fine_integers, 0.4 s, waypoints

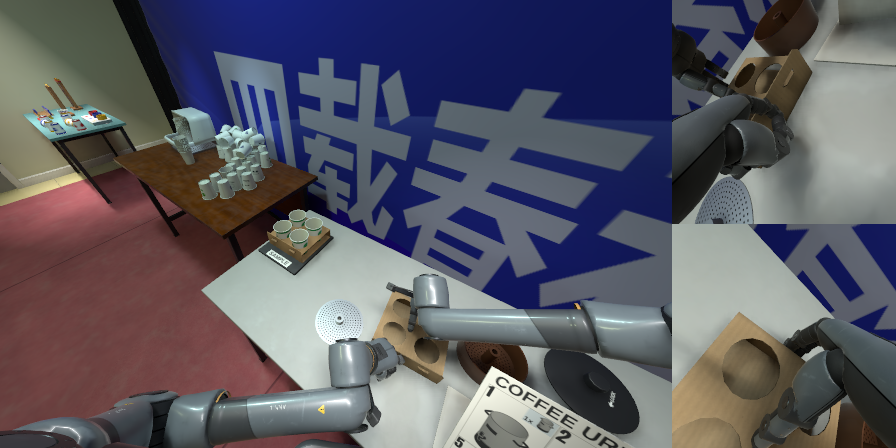R 501 -197 47, -19 2 -98, 88 -44 -18, 96, tips 17 -13 122, 28 98 126, 6 107 125, -13 40 67. L 334 -75 40, 1 8 -100, -59 80 6, 0, tips 35 -77 95, 30 -113 119, 6 -40 65, -13 -38 60. Base. Camera 134 10 707, 75 9 -66, 12 -99 0
50148,-19662,4695,-25566,-15916,2326,9600,1662,-1311,12177,2819,9758,12583,560,10680,12476,-1307,3997,6706,33353,-7481,3979,-9672,29510,1095,0,3532,-7688,9472,2990,-11348,11901,560,-4025,6500,-1302,-3765,5956,0,0,0

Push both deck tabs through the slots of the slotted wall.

50100,-19638,4538,-25529,-15791,2408,8486,1678,-929,12300,2820,9459,12634,560,10658,12439,-1335,4022,6759,34366,-7834,4263,-9837,29831,1649,0,3549,-7782,9491,2974,-11001,12057,560,-4026,6491,-1283,-3779,5882,-4,0,5
